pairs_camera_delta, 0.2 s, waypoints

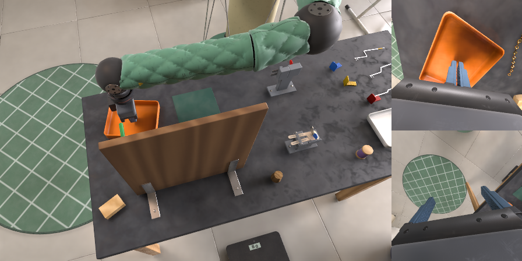R -252 -492 872, 1 45 89, 87 44 -24, 110. L -200 -42 862, 1 45 89, 26 86 -44, 4. Camera 1576, -1 -45 -89

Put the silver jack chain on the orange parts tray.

R: position x=+0 y=+0 z=+0 rotation rx=+0.0 ry=-0.1 rz=+0.0 | L: position x=+0 y=+0 z=+0 grip=+26
